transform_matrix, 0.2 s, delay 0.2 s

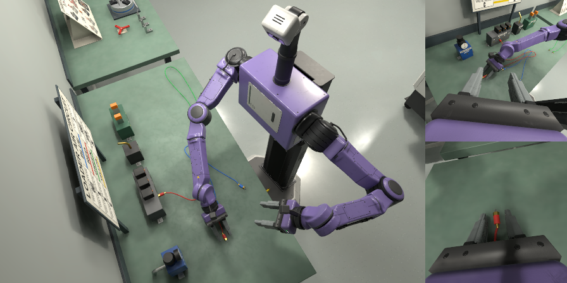R 525 250 882, 8 78 -63, 99 -10 0, 39. L 418 334 1176, 45 -67 -59, -83 -56 0, 56. Base. Camera 692 520 2155, -27 -45 -85, -81 58 -5
right matrix: 0.062 0.994 0.085 0.525 0.622 -0.105 0.776 0.250 0.780 0.005 -0.625 0.882; gripper: 0.039
left matrix: 0.327 -0.829 0.453 0.418 -0.486 -0.559 -0.672 0.334 0.810 0.000 -0.586 1.176; gripper: 0.056
base: 0.000 0.000 0.000

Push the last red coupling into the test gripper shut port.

right matrix: 0.062 0.994 0.087 0.525 0.622 -0.107 0.776 0.251 0.780 0.006 -0.625 0.879; gripper: 0.000
left matrix: 0.327 -0.829 0.453 0.418 -0.486 -0.559 -0.672 0.334 0.811 0.000 -0.586 1.176
